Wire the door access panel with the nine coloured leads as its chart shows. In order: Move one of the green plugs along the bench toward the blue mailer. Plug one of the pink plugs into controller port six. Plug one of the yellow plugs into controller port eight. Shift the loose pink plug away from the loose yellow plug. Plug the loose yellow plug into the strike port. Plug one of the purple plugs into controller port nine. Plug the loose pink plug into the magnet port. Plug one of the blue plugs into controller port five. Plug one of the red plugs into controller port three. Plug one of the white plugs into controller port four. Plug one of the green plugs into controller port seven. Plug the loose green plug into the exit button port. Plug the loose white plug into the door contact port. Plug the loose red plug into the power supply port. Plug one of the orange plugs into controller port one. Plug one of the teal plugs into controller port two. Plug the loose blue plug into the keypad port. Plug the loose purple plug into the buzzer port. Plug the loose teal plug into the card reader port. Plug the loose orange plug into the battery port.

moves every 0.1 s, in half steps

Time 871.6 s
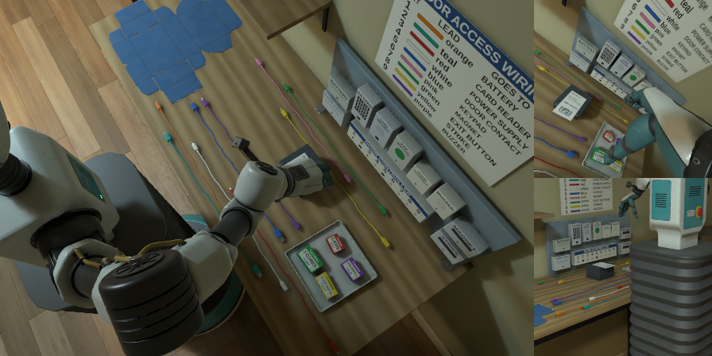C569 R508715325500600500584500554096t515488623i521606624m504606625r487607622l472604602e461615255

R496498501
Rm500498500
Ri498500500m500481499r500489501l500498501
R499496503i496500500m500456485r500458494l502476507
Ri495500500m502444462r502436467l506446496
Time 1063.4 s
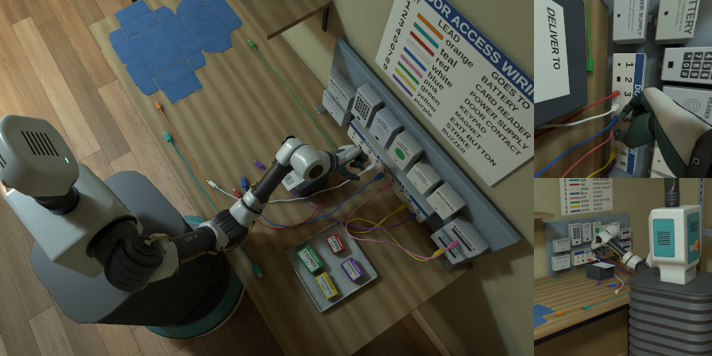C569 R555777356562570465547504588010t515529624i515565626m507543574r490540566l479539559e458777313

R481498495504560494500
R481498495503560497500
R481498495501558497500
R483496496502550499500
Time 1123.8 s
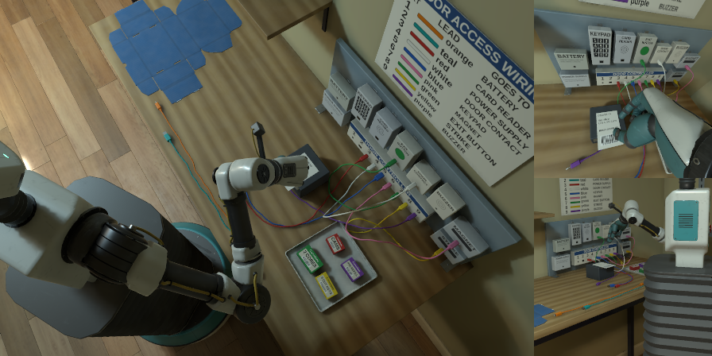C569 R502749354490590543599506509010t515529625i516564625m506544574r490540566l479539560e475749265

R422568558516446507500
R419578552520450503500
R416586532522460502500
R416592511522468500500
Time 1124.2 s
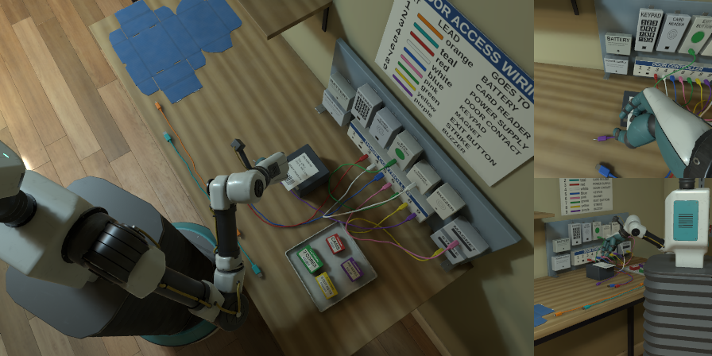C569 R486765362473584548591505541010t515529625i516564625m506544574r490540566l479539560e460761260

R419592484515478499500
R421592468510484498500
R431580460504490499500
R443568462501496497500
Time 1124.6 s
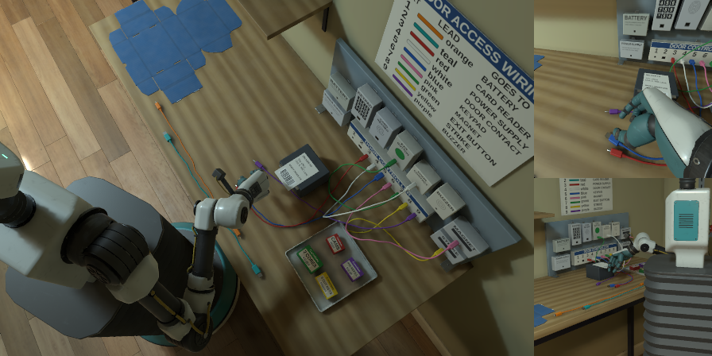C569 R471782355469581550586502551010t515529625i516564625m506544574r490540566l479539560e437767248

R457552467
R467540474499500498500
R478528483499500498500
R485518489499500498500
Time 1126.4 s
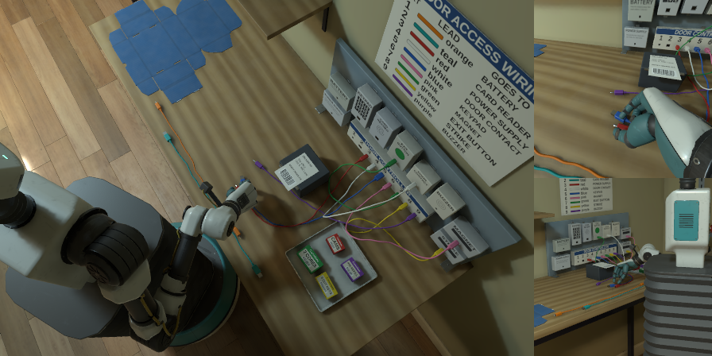C569 R462794353471582550586500551009t515530625i515564625m506544574r490540566l479539560e414771249

R475522529
R486520518
R493516509
R499512503
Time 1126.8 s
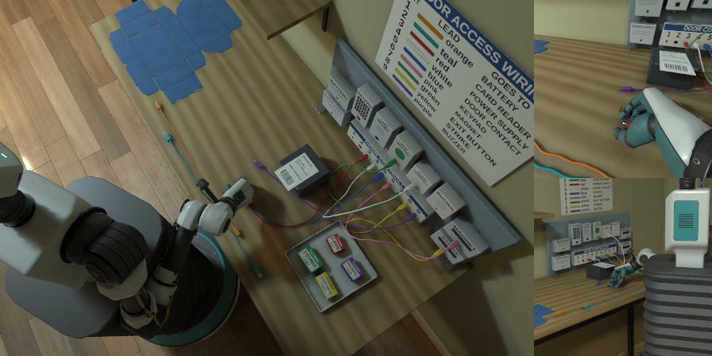C569 R459798356471582549585499552008t515530625i516563625m506544574r490540566l479539560e406773256

R500506500
R502504495
R507502491i499501500
R512500487
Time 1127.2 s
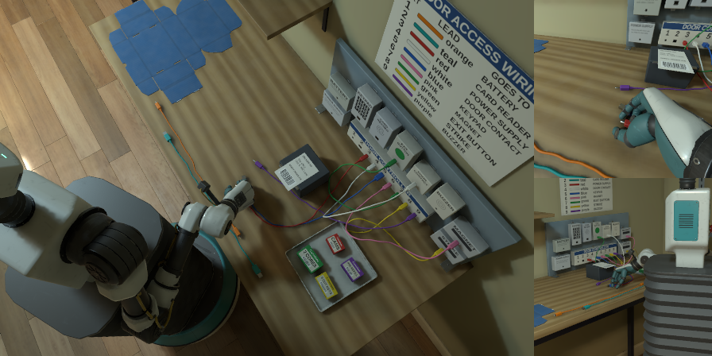C569 R460798355471582549585499552008t517530625i515563625m506544574r490540566l479539560e407772253

R514500486
R512500487t498500500
R513500489
R510500487t497500499
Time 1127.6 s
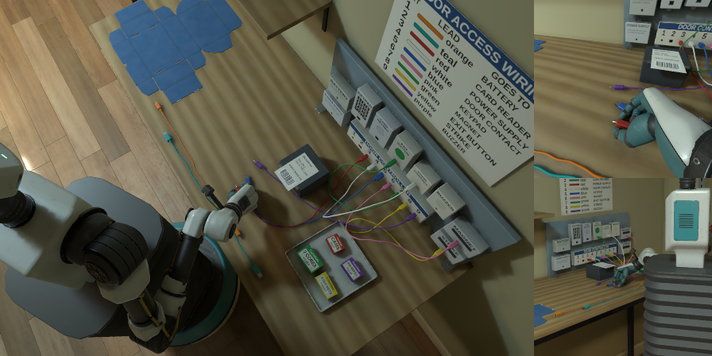C569 R463798352470582549585499552008t517530625i515563625m506544574r490540566l479539560e414770248

R510502487
hold
Rt497499500
hold
Rt499503500i501496500
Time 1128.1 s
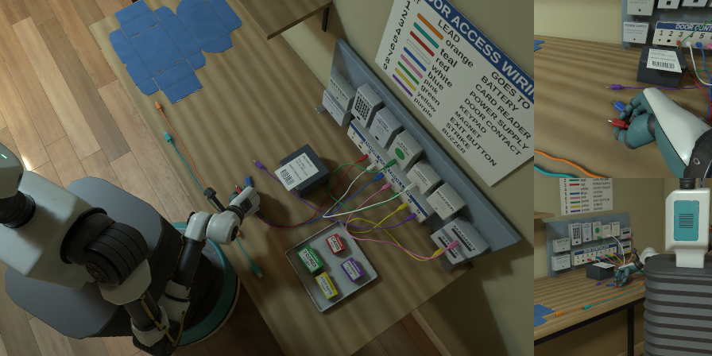C569 R464798350470582550585499552008t516531624i515563625m506544574r490540566l479539560e417768244

hold
Ri500495500
R501500502t499503500i500496500
Rt499503500i500496500
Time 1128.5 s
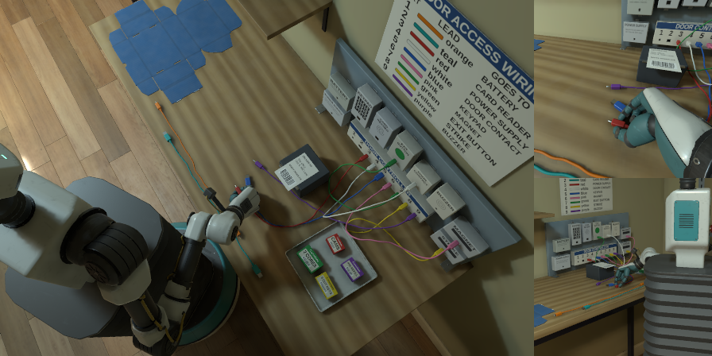C569 R464798350470582549585500552004t516532624i516559626m506544574r490540566l479539560e418768244

Rt499499500i500498500
Rt499506498i501494498r500500499l500500499
Rt500512496i502488495m500500497r500500497l500500497
Rt501517494i503484493
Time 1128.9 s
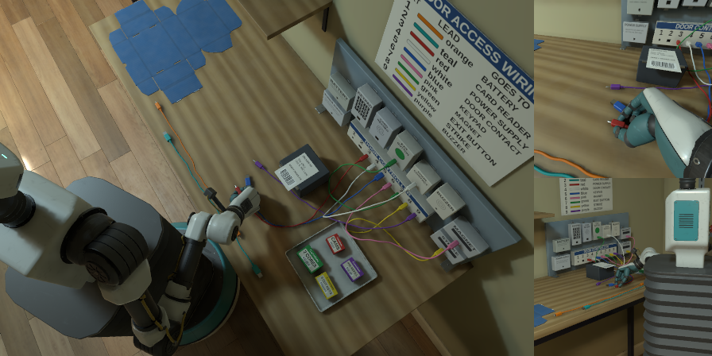C569 R465798350470582549585500552002t516533624i516556625m506544572r490540564l479539558e418768244

Ri503486494m500500497r500500497l501500497
Rt500517495m500500497r500500497l501501497
Rt499511497i501491497m500500497
Rt499509498i500492498m500500497r500500497l500500498
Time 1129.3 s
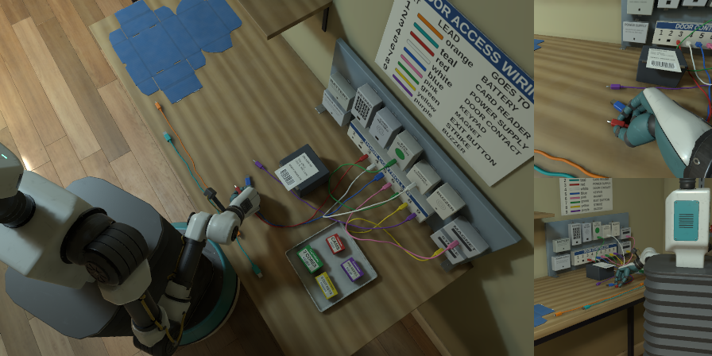C569 R464798350470582549585500552002t516534624i517557625m506544569r490540561l479540555e418768244

Rt500511497i501490497m500500497r500500497l500500498
Rt500512496i502488495m500500497l500500498
R499498503t501517494i503483493m500500497r500501498l500501498
R503482501t502525490i504476488m500500497
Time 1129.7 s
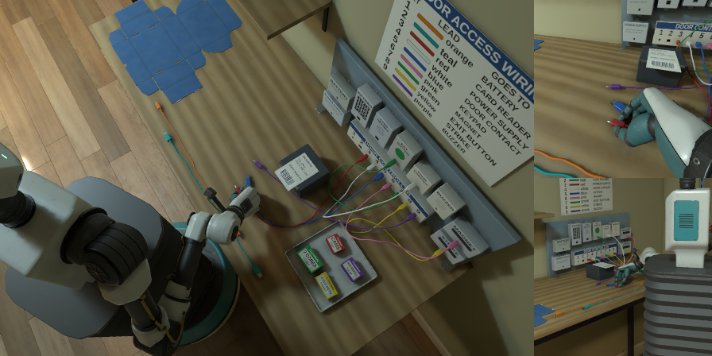C569 R465798350470582549585500552001t516534624i517556625m506544565r491541558l479540552e418768244

R507462497500502500500t502523491i504478490r499501498l500501499
R519436493500512500500t501515495i502486494m500501498r499501498l500501499
R531422486500524500500t501511497i502489496
R546418480500540500500i502489496r500501499l500501499
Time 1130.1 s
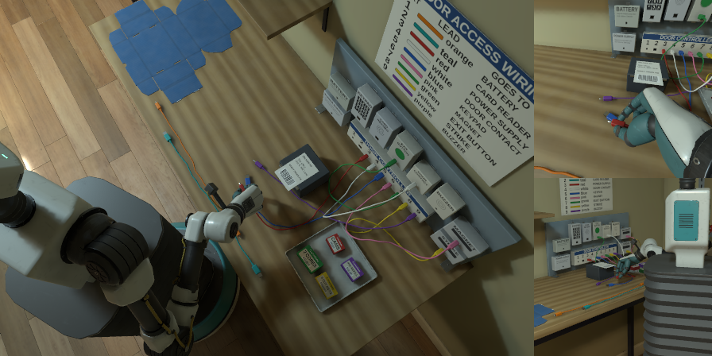C569 R470786347476582552591500542002t516534624i516557625m506545563r490542556l478541551e426765240

R557426476500552500500t501513496i502488495r500502499
R565436473500560500500t502516494i502485494
R566450472500564500500t502519493i503482493
R570460471500564500500t503521492i504480491
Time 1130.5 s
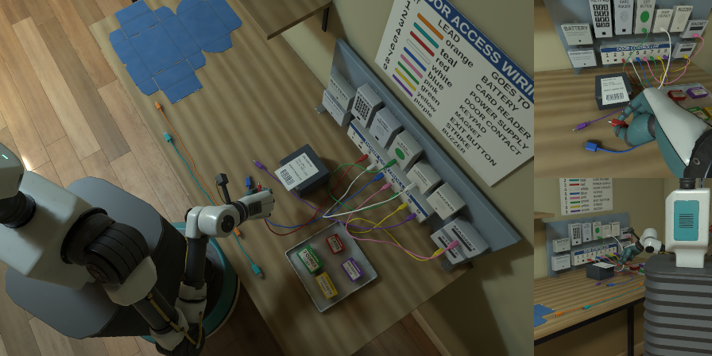C569 R484774342499581558600500502001t516535624i516557625m506545563r490543556l478542551e433765242

R577468472498564501500t503523490i505477489
R594478477497562499500t503525489i505474487
R611488483497560499500i505475488
R626494499499544498500
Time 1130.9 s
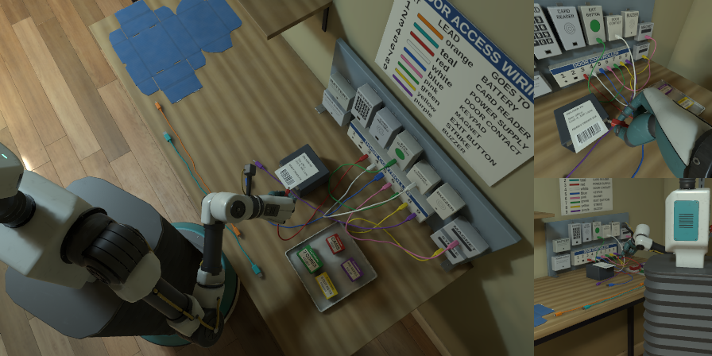C569 R505770337522582553592500461001t516535624i516556625m506545563r490543556l478542551e445765251

R630498521500524500500
R629502545500504500500
R620506561500492500500
R601506568499482498500
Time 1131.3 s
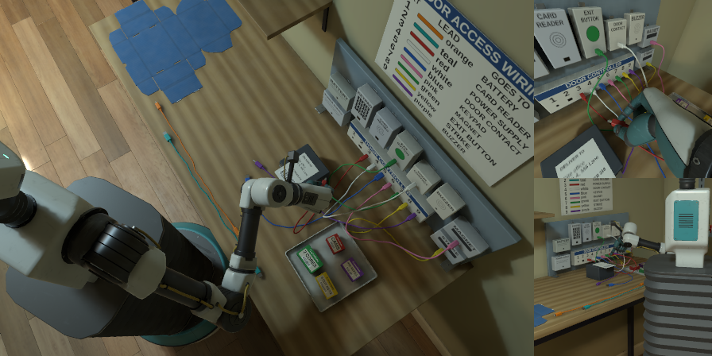C569 R530771346523582553591500459001t516535624i516557625m506545563r490543556l478542551e462759260

R578506564499480498500
R557504553500482500500
R539502541500486500500
R519500523
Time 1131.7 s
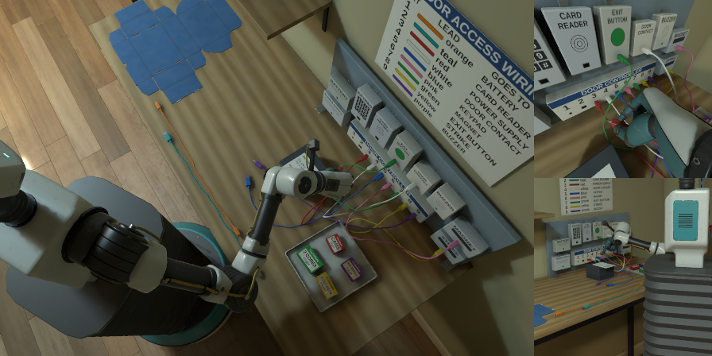C569 R542772355517582555595500470001t516535624i516557625m506545563r490543556l478542551e466759272

R505500509499496498500
Rt502518493i503481492
Rt501510497i502489496m500500499
R496496501
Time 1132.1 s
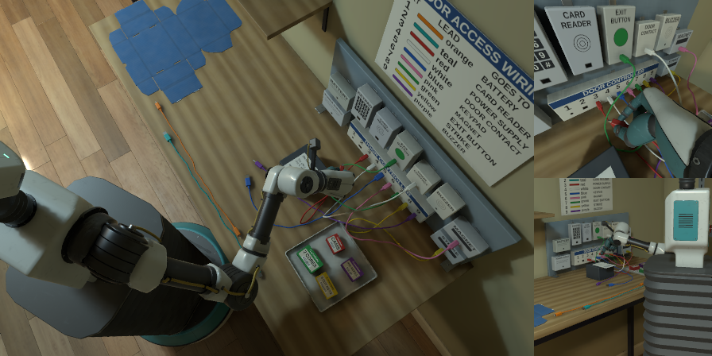C569 R542773356517582554596500471002t516534624i516557625m506545563r490543556l478542551e466759273

R499498509502496499500
R502498521502488499500
R505502536500480500500
R508504555500470500500
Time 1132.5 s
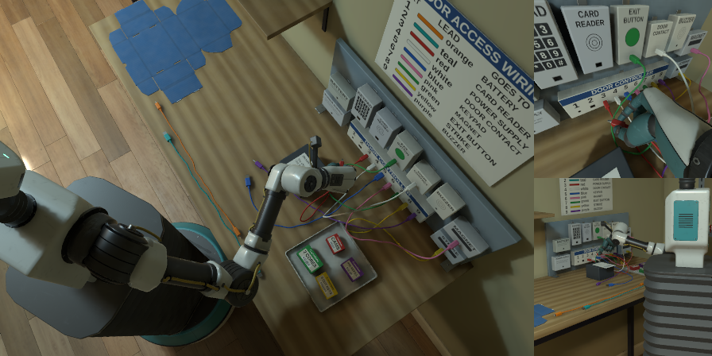C569 R543773361512582556598500480002t516534624i516557625m506545562r490543556l478542551e466759275

R505514573500466500500
R497526591500466500500t502513496i502488496m500500501
R479534602500476500500t502516494i502485494
R461536605t502519493i503482492
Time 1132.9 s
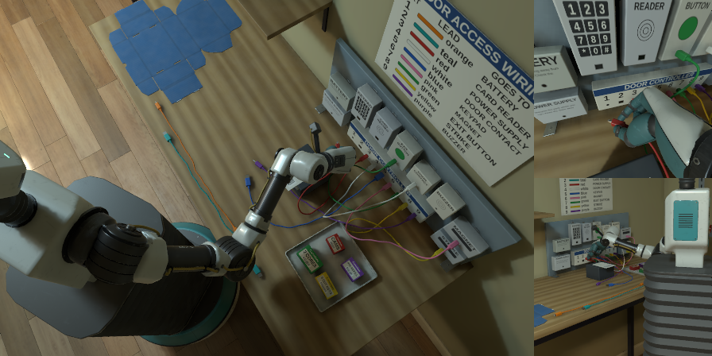C569 R541779379500582557600500500002t517534624i516557625m506545563r490543556l478542551e464761291

R448528597502506499500t502521492i504480491
R444516584502520499500t501513496i502487495m500500499
R452506566500524500500t501511497i502489496
R461500549500520500500
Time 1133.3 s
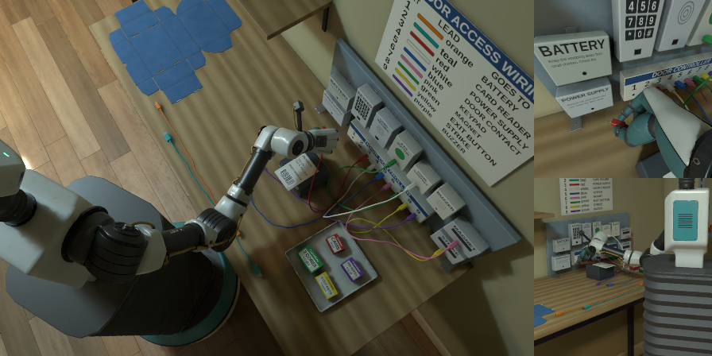C569 R531783395506582557599501488002t517534624i516557625m506545562r490543556l478542551e451764311

R477498528499512498500
R487498511t501512496
R496498501500502500500
hold
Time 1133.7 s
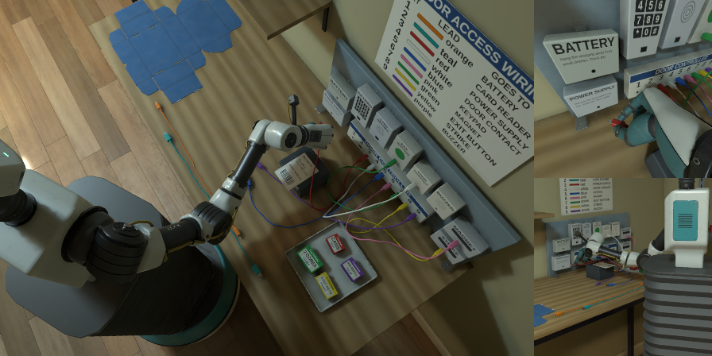C569 R529784398509582557599500484002t517534624i516557625m506545562r490543556l478542551e448763316

R497496499
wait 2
R497496497
R496494495
hold
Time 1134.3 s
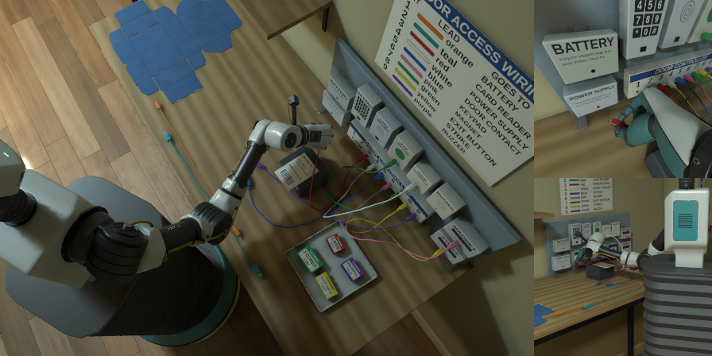C569 R529783398509582557599500484002t517534624i516557625m506545562r490543556l478542551e448764315

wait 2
R499496498
R500496496 B501501501
R501496491 B502502501
R503496486 B503503502
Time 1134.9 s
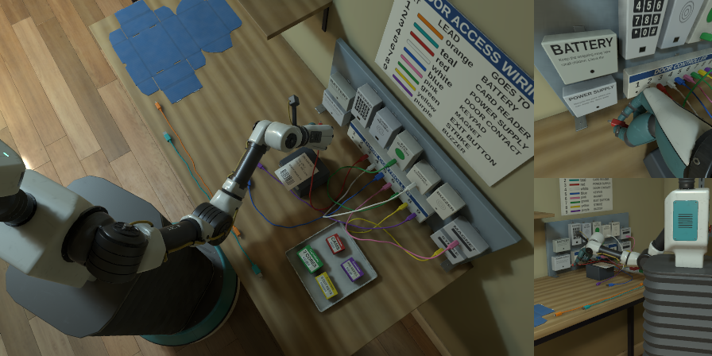C569 R529783397509582557599500485002t517534624i516557625m506545562r490543556l478542551e448764315

R505496481500502500500 B504504503
R508496476 B505505504
R508498471500502500500 B505506505
R510496466 B506508506
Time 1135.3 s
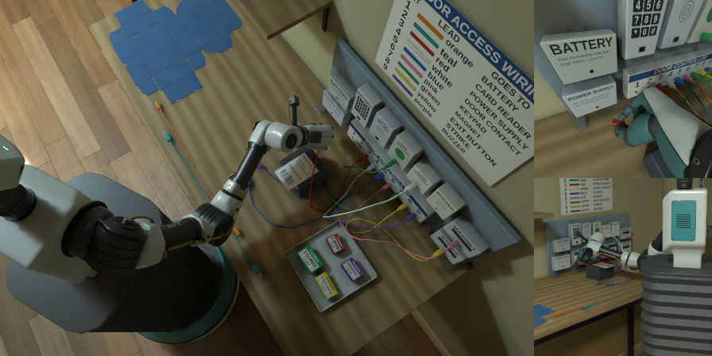C569 R530783397509582557599500484002t517534624i516557625m506545562r490543556l478542551e449765315

R513494463500504500500 B508509506
R515496460 B509509507
R518496457500504500500 B509510507
R518498452 B510511508
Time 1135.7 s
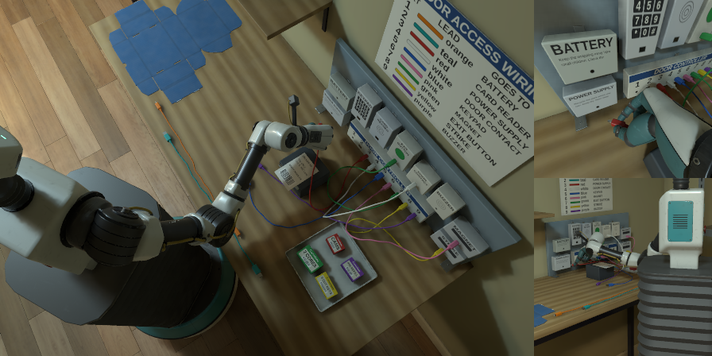C569 R529783397509582557599501484002t517534624i516557625m506545562r490543556l478542551e450766314

R519496450500504500500 B510511508
R518496448499504498500 B511511509
R520496447499504498500 B511512509
R521496445500504500500 B511513510
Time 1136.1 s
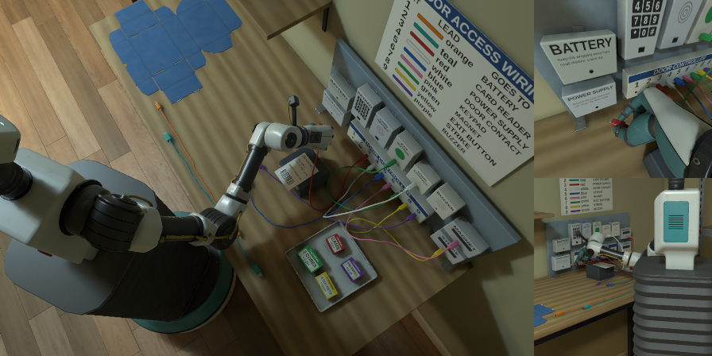C569 R530783397509582557599500484002t517534624i516557625m506545562r490543556l478542551e452766312

R521496445500504500500 B511513510
R521496443500504500500 B512513510
R521496445500504500500 B512512509
R524496446500504500500 B511512509
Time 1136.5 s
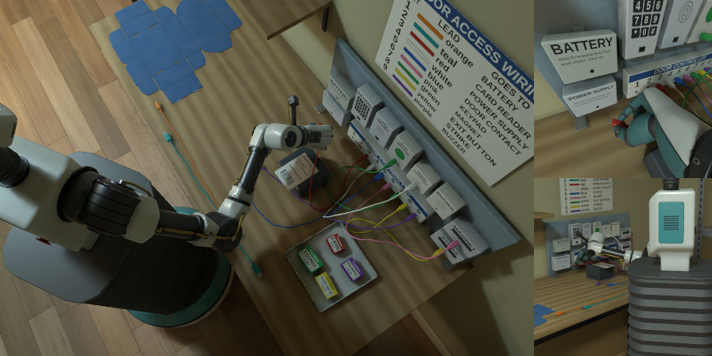C569 R529783397509582557599500484002t517534624i516557625m506545562r490543556l478542551e455763309

R522496446500504500500 B511512509
R518496448 B511512509
R517496450500504500500 B511512509
R520496452 B510511508
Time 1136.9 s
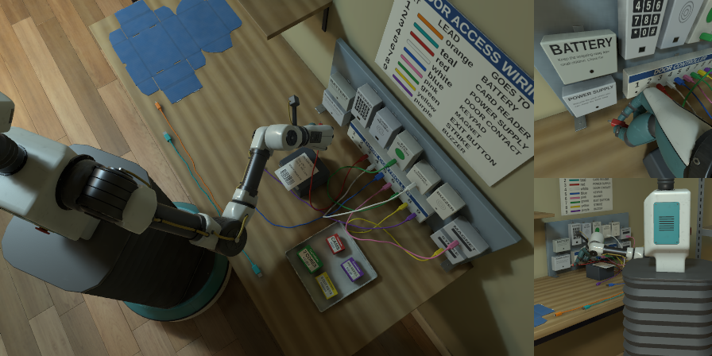C569 R529783397509582557599500484002t517534624i516557625m506545562r490543556l478542551e458758305

R518496457500504500500 B509510508
R518496457 B509509507
R515496462500502500500 B508509507
R513496467500502500500 B507508506
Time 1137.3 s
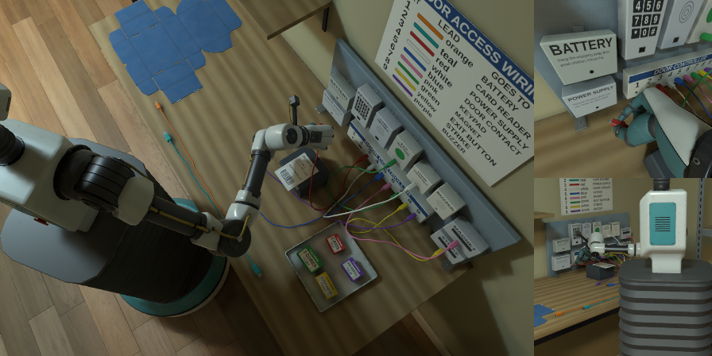C569 R530783397509582557599500484002t517534624i516557625m506545562r490543556l478542551e462751302

R508496471 B506507505
R507496474500502500500 B505505504
R507496480 B504504503
R505496485 B503503503
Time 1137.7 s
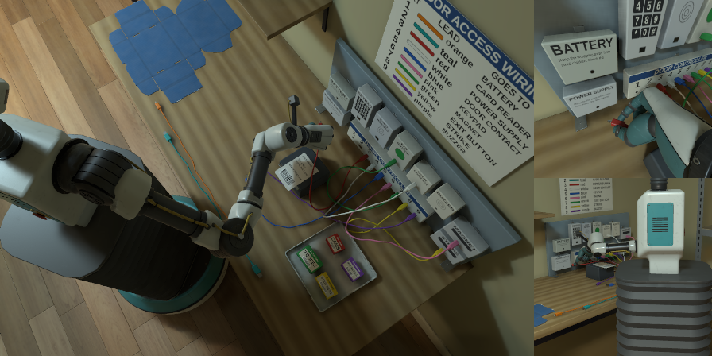C569 R529783397508582557599501484002t517534624i516557625m506545562r490543556l478542551e464745301

R503496490 B502503502
R500498496
hold
R497496499
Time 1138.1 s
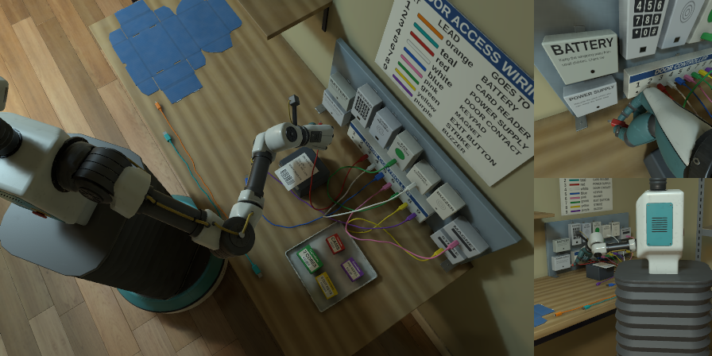C569 R529783398508582557599501485002t517534624i516557625m506545562r490543556l478542551e465743301

hold
hold
hold
R498498505500508500500
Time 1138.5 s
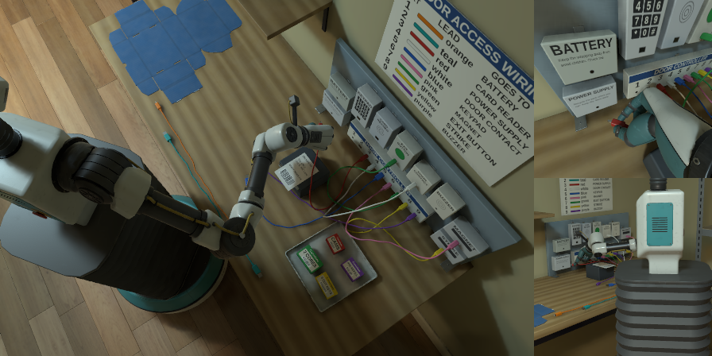C569 R529783397508582557599501485002t517534624i516557625m506545562r490543556l478542551e465742300

R497498510500516500500
R496500517500528500500
R493502522499536498500
R492504529501546497500t501513496i502488496m500500501
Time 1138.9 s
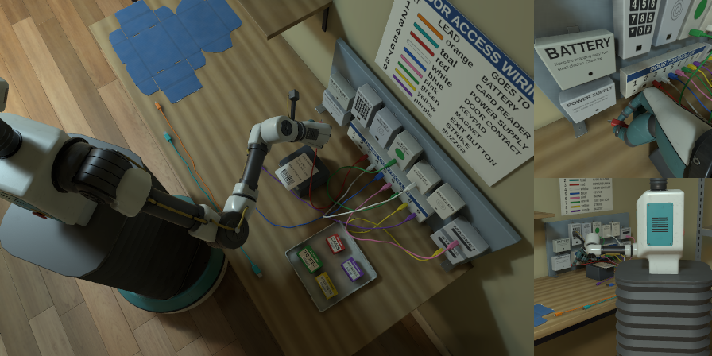C569 R529784400518582555595501468002t517534624i516557625m506545562r490543556l478542551e458753310

R495504532501552497500t501516494i502485494
R495506532501558497500t502519493i503482493
R498506529499556498500t503521492i504480491
R499506524500550500500t503523490i505477489
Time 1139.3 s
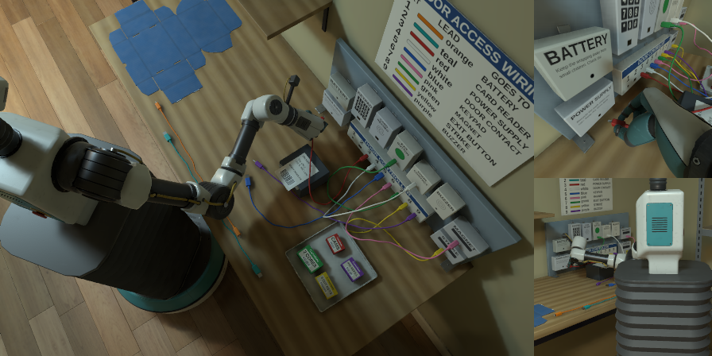C569 R530785405538581545577500436001t516535624i516557625m507545563r490543556l478542551e447763335

R501504519500544500500t503525489i505474487
R501502513501534497500t502522491i504478490
R501500508501526497500t501514495i502485494m500500499
R500500504499518498500t501510497i501489496
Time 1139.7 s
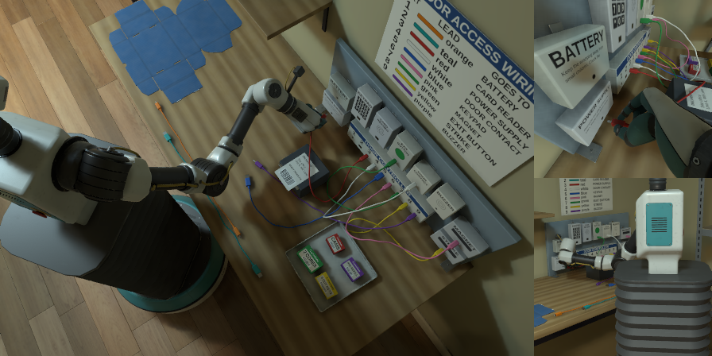C569 R531787408548581534558500419001t516535623i517557625m507545563r490543556l478542551e444762350

R501498504500512500500
R498498501500506500500
hold
hold
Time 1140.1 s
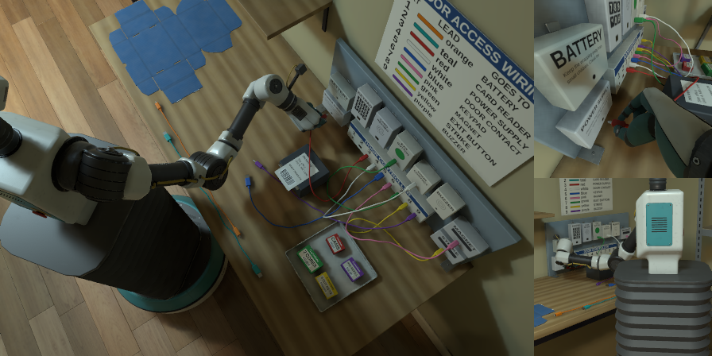C569 R531787409550581531553500415002t516534624i516557625m507545562r490543556l478542551e444761353

R497496499
hold
R503496501500504500500
R508498505499510503500
R512498508499512503500
